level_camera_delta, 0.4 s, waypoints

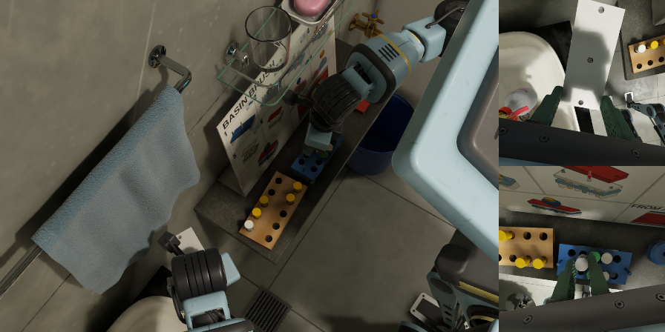R 72 1032 555, -21 98 5, 27 0 96, 19. L -134 927 209, -8 99 14, 87 0 50, 57. Base. Camera 1101, -6 90 44, 100 6 0

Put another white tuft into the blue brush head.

R500505501500500500495 L500500500500500500490 B500500500
